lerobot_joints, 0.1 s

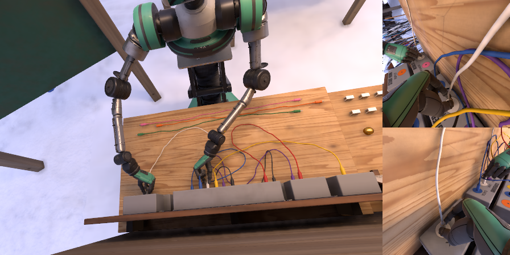R joints 50 47 -48 61 89 -43 -127, 666 -365 50, 79 -22 -57, -3 91 -41, 0, tips 17 36 124, 16 58 125, 7 45 63, -10 43 56, -22 42 51. L joints 43 6 -54 68 12 -28 -64, 644 -69 47, 92 11 -38, -1 97 25, 0, tips 16 -36 125, 17 -54 126, 6 -44 66, -10 -41 60, -21 -40 54. Torso joints 290. Base. Camera 750 26 1021, -37 -14 -92, 8 98 -18
{"right_j1.pos": 50.3, "right_j2.pos": 46.6, "right_j3.pos": -48.1, "right_j4.pos": 61.4, "right_j5.pos": 88.7, "right_j6.pos": -42.5, "right_j7.pos": -127.4, "right_grip.pos": 0, "right_thumb_x.pos": 16.7, "right_thumb_y.pos": 36.3, "right_thumb_z.pos": 124.1, "right_index_x.pos": 15.9, "right_index_y.pos": 58.1, "right_index_z.pos": 124.8, "right_middle_x.pos": 6.6, "right_middle_y.pos": 44.7, "right_middle_z.pos": 62.8, "right_ring_x.pos": -9.9, "right_ring_y.pos": 43.0, "right_ring_z.pos": 55.9, "right_little_x.pos": -22.3, "right_little_y.pos": 42.0, "right_little_z.pos": 51.3, "left_j1.pos": 42.6, "left_j2.pos": 5.8, "left_j3.pos": -53.9, "left_j4.pos": 67.9, "left_j5.pos": 11.8, "left_j6.pos": -28.4, "left_j7.pos": -64.1, "left_grip.pos": 0, "left_thumb_x.pos": 15.7, "left_thumb_y.pos": -35.7, "left_thumb_z.pos": 125.0, "left_index_x.pos": 16.7, "left_index_y.pos": -53.5, "left_index_z.pos": 126.0, "left_middle_x.pos": 6.2, "left_middle_y.pos": -43.7, "left_middle_z.pos": 66.3, "left_ring_x.pos": -9.6, "left_ring_y.pos": -40.8, "left_ring_z.pos": 59.6, "left_little_x.pos": -21.2, "left_little_y.pos": -40.1, "left_little_z.pos": 54.0, "t1.pos": 290.0, "forward.pos": 0.0, "left.pos": 0.0, "turn_left.pos": 0.0}

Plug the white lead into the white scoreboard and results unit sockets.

{"right_j1.pos": 50.4, "right_j2.pos": 46.4, "right_j3.pos": -48.1, "right_j4.pos": 61.1, "right_j5.pos": 88.7, "right_j6.pos": -42.6, "right_j7.pos": -127.4, "right_grip.pos": 0, "right_thumb_x.pos": 17.5, "right_thumb_y.pos": 68.2, "right_thumb_z.pos": 108.2, "right_index_x.pos": 22.9, "right_index_y.pos": 25.9, "right_index_z.pos": 106.8, "right_middle_x.pos": 6.6, "right_middle_y.pos": 44.7, "right_middle_z.pos": 62.8, "right_ring_x.pos": -10.3, "right_ring_y.pos": 42.6, "right_ring_z.pos": 55.8, "right_little_x.pos": -22.0, "right_little_y.pos": 42.0, "right_little_z.pos": 51.4, "left_j1.pos": 44.8, "left_j2.pos": 5.3, "left_j3.pos": -54.4, "left_j4.pos": 64.4, "left_j5.pos": 14.0, "left_j6.pos": -26.6, "left_j7.pos": -65.2, "left_grip.pos": 0, "left_thumb_x.pos": 15.9, "left_thumb_y.pos": -46.0, "left_thumb_z.pos": 122.1, "left_index_x.pos": 18.1, "left_index_y.pos": -44.4, "left_index_z.pos": 122.8, "left_middle_x.pos": 6.2, "left_middle_y.pos": -44.6, "left_middle_z.pos": 65.7, "left_ring_x.pos": -9.7, "left_ring_y.pos": -41.3, "left_ring_z.pos": 59.0, "left_little_x.pos": -21.0, "left_little_y.pos": -40.5, "left_little_z.pos": 53.5, "t1.pos": 290.1, "forward.pos": -0.3, "left.pos": 0.0, "turn_left.pos": 0.0}
